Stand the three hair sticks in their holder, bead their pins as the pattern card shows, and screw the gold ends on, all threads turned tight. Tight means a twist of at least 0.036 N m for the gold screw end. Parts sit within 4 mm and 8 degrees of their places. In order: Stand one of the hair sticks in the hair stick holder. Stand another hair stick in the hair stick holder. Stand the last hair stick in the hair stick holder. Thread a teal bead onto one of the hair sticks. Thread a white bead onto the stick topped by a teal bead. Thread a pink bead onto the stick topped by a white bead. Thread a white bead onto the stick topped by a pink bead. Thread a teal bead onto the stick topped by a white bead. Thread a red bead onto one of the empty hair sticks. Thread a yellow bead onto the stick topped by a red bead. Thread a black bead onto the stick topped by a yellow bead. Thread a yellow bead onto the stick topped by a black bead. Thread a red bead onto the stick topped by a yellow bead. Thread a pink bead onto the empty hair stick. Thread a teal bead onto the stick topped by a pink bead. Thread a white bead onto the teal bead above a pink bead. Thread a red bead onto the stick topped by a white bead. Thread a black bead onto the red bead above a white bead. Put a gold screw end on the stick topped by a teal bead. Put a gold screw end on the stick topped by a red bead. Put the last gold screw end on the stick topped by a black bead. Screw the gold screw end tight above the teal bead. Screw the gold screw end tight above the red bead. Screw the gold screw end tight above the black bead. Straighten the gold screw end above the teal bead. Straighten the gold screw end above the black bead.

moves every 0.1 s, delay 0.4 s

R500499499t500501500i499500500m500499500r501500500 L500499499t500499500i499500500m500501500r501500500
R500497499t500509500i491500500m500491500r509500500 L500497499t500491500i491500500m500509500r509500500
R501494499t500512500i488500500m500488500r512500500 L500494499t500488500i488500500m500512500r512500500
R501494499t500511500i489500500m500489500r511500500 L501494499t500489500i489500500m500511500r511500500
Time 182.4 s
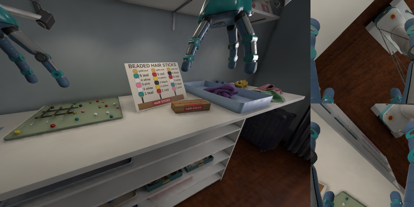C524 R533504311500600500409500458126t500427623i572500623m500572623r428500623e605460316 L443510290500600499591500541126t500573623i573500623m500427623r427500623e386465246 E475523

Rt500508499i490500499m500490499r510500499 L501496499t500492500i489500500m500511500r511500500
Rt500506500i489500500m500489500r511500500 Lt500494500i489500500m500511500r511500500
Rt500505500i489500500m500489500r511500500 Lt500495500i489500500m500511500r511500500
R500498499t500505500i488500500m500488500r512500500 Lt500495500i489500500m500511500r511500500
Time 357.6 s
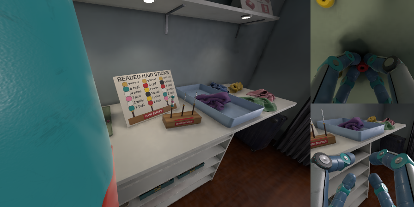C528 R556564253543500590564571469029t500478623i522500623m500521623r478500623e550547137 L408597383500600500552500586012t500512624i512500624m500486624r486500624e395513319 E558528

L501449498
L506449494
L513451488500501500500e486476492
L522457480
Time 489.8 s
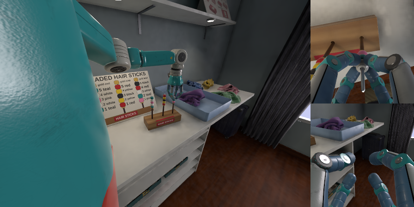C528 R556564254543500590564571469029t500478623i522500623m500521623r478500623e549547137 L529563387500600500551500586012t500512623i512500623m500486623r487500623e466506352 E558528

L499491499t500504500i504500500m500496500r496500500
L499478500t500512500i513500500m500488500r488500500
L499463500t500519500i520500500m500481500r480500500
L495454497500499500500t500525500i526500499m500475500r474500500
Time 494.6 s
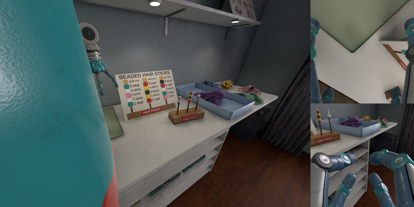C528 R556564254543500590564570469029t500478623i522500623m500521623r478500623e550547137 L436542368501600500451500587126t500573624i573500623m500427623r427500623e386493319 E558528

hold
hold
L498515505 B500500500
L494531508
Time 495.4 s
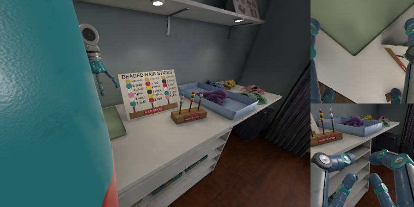C528 R556565254543500590564571469029t500478623i522500623m500521623r478500623e549547137 L436545369500600500451500587126t500573624i573500623m500427623r427500623e385493318 E558528

L494540509
L495535506
L497532503
L499529501
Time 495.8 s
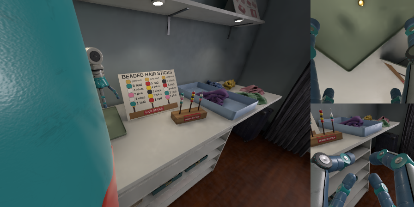C528 R556565254543500590564571469029t500478623i522500623m500521623r478500623e549547137 L433564374500600499451501587126t500573624i573500623m500427623r427500623e388500319 E558528

L500527500
L501526500
L503522502
L507515504
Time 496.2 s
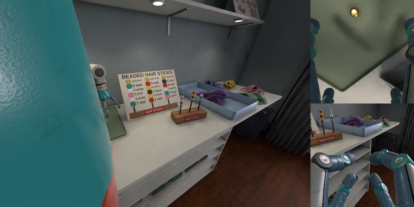C528 R556565254543500590564571469029t500478623i522500623m500521623r478500623e549547137 L431580377500600499451501587126t500573624i573500623m500427623r427500623e392507319 E558528

L510507506
L512502507
L513499507
L514498505
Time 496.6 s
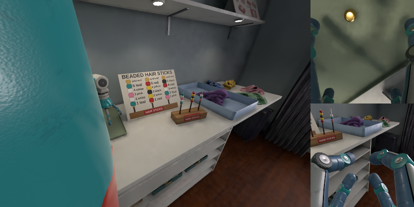C528 R556565254543500590564571469029t500478623i522500623m500521623r478500623e549547137 L431592377500600500451501587126t500573624i573500623m500427623r427500623e396513320 E558528

L513498501
L512499496
L512499494
L512499493500499500500e503506497
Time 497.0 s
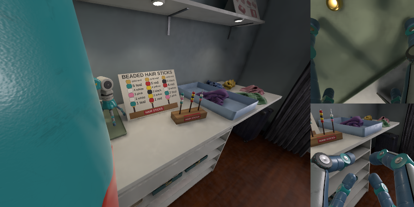C528 R556565254543500590564571469029t500478623i522500623m500521623r478500623e549547137 L436594380500600500452500587126t500573624i573500623m500427623r427500623e400516323 E558528

L512498493
L511499493500500500500
L511499492r500500501
L511499492
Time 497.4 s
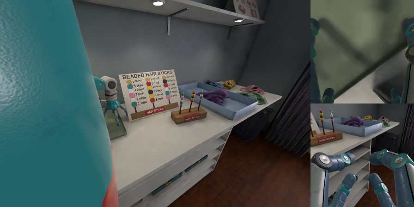C528 R556564254543500590564571469029t500478623i522500623m500521623r478500623e549547137 L442594379500600500451500587126t500573624i573500623m500427623r428500623e402517324 E558528

L511499493
L511499493
L511499493
L510499492r499500499
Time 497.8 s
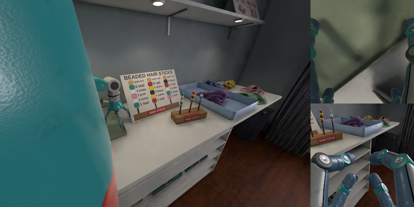C528 R556565254543500590564571469029t500478623i522500623m500521623r478500623e549547137 L447594376500600500451500587126t500573624i573500623m500427623r427500623e403519323 E558528

L503499491
L495498491r499500499
L486498492
L482498493
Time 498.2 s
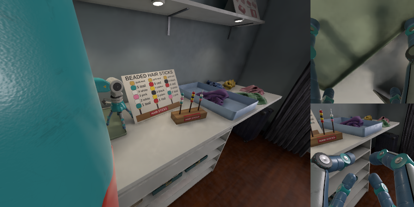C528 R556565254543500590564571469029t500478623i522500623m500521623r478500623e549547137 L451594373500600500451500587126t500573624i573500623m500427623r428500624e404520323 E558528

L488498496
hold
hold
hold
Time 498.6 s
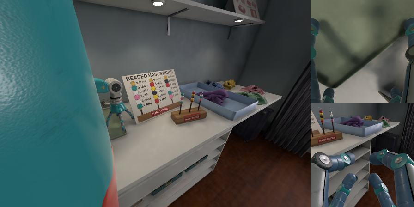C528 R556565254543500590564571469029t500478623i522500623m500521623r478500623e549547137 L450594369500600500451500587126t500573624i573500623m500427623r427500623e401519321 E558528

L491487500500498500500t500495499i495500500m500504500r505500500
L482475500500496500500t500488499i488500500m500512500r512500500
L477470501500495500500i488500500m500512500r512500500
L475472504500494500500t500490500i489500500m500511500r511500500
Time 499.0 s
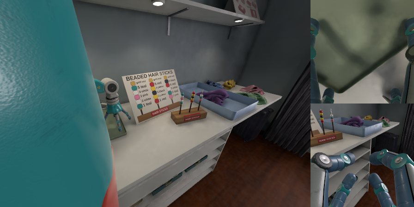C528 R556565254543500590564571469029t500478623i522500623m500521623r478500623e549547137 L447593368500600500451500587126t500573624i573500623m500427623r427500623e399518319 E558528

L472479510500492500500t500493500i489500500m500511500r511500500
L469486514500491500500t500494500i489500500m500511500r511500500
L467492518500491500500t500495500i489500500m500511500r511500500
L468496519500491500500t500495500i489500500m500511500r511500500
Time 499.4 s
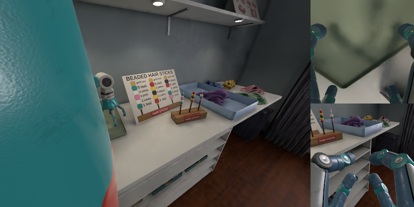C528 R556565254543500590564571469029t500478623i522500623m500521623r478500623e549547137 L441585369500600500447500585112t500563623i562500623m500438624r438500623e394513317 E558528

L468498520500490500500t500493500i488500500m500511500r512500500e501500502
L468498521500490500500t500492500i488500500m500512500r512500500e503501504
L468499521500490500500t500491500i488500500m500512500r512500500
L469501521500491500500t500491500i488500500m500512500r512500500
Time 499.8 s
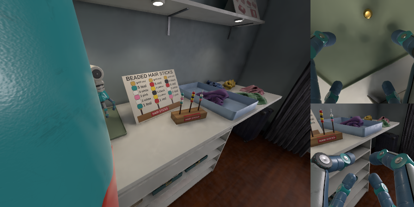C528 R556565254543500590564571469029t500478623i522500623m500521623r478500623e549547137 L428579374500600500436500577091t500555623i550500623m500450623r450500623e390507316 E558528

L473503521501491501500t500488500i487500500m500513500r513500500
L477506520503491502500t500488500i487500500m500513500r513500500
L480509519503492502500t500488500i489500500m500512500r512500500
L481510518503492501500t500488500i494500500m500507500r506500500
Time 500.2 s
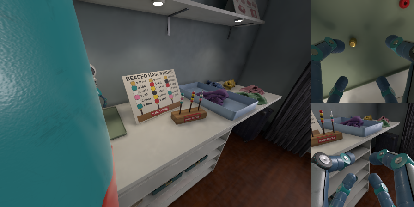C528 R556565254543500590564571469029t500478623i522500623m500521623r478500623e549547137 L414579383500600500426501567069t500546623i537500624m500463624r463500624e391507318 E558528

L482510519503492501500t500488500i496500499m500505499r504500499
L483510517503492502500t500498499i495500498m500505498r505500498
L490505511t500497499i491500497m500508497r509500497
Lt500499500i499500500m500501500r501500500
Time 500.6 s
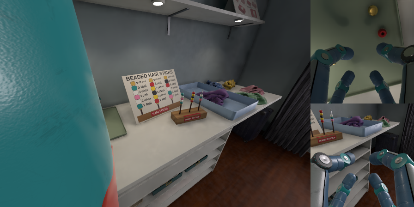C528 R556565254543500590564571469029t500478623i522500623m500521623r478500623e549547137 L403582392499600502418498557041t500532623i522500624m500477624r478500624e395508322 E558528

L499499500501500500500t500494499i497500499m500504499r503500499
Li498500499m500503499r502500499
Lt500500501i502500501m500498501r498500501
L501501500500499500500t500499499i498500499m500501499r502500499
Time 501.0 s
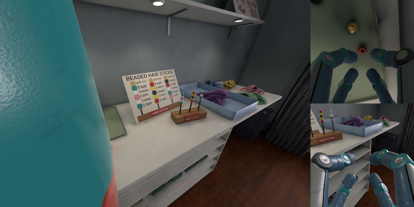C528 R556565254543500590564571469029t500478623i522500623m500521623r478500623e549547137 L397586399497600505413495548026t500524623i516500622m500484622r484500622e400510328 E558528

L501510500499496500500t500499501i504500502m500495502r496500502
L501519500498493499500m500496501
L501521501498494498500
L501519500499496499500
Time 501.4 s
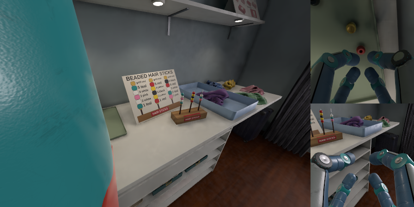C528 R556565254543500590564571469029t500478623i522500623m500521623r478500623e549547137 L397586399497600506413494548019t500519622i514500621m500487622r486500622e400510327 E558528

L501516500i501500500r499500500
L500514500
L500509500
hold
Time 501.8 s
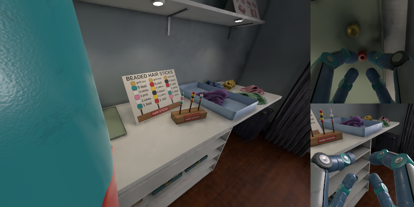C528 R556565254543500590564571469029t500478623i522500623m500521623r478500623e549547137 L397593399498600504409497541022t500518623i517500623m500483623r483500623e405513330 E558528

hold
hold
Lt500495500i496500500m500504500r505500500
hold
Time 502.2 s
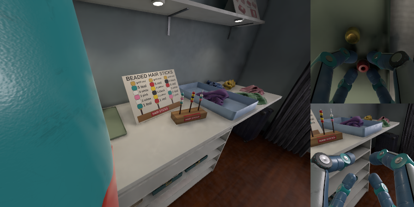C528 R556565254543500590564571469029t500478623i522500623m500521623r478500623e549547137 L397599399498600504408497540023t500518623i518500623m500482623r482500623e410515333 E558528

Lt500495500i495500500m500504500r505500500
Lt500495500i495500500m500505500r506500500
Lt500495500i495500500r506500500
Lt500498499i498500499m500502499r503500498
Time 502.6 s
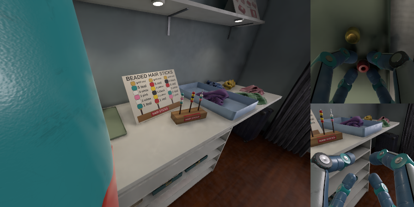C528 R556565254543500590564571469029t500478623i522500623m500521623r478500623e549547137 L397599399498600504408497540021t500517623i517500623m500482623r483500623e410515333 E558528

Lt500495497i493500496m500507496r508500495
hold
L500491500r507500496
L500475499
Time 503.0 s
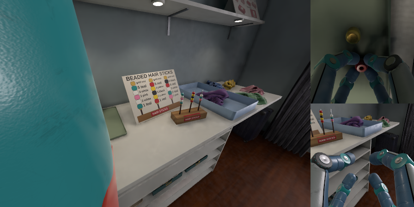C528 R556565254543500590564571469029t500478623i522500623m500521623r478500623e549547137 L397598399498600504408497540013t500512624i514500624m500485624r487500624e410515333 E558528

L502460496500501500500e471487484
L505451491500503500500e467482480
L510449488500504500500e469478481
L517451485500506500500e473477483
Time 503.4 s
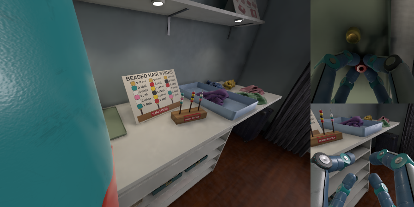C528 R556565254543500590564571469029t500478623i522500623m500521623r478500623e549547137 L397598399498600503408497540012t500511623i513500623m500486623r488500623e409515332 E558528

L526460482499507500500e480482486
L536468481499509500500e487488490
L542476481499511499500
L545480480499512499500
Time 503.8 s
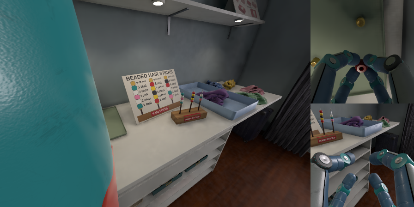C528 R556564254543500590564571469029t500478623i522500623m500521623r478500623e549547137 L400578396498600504410496543012t500511623i513500623m500486623r488500623e396507325 E558528

L546480479499511500500
L546480479499511500500
L546481479499511500500
L546481479500511500500
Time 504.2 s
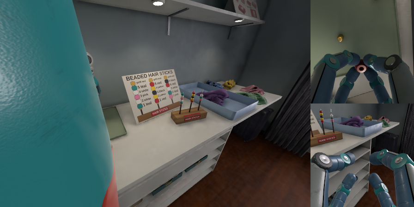C528 R556564254543500590564571469029t500478623i522500623m500521623r478500623e549547137 L414564388498600504416496555012t500511623i513500623m500486623r488500623e389501320 E558528

L545480480500511500500
L545480480499511499500
L546481481499511499500
L547482483499511500500
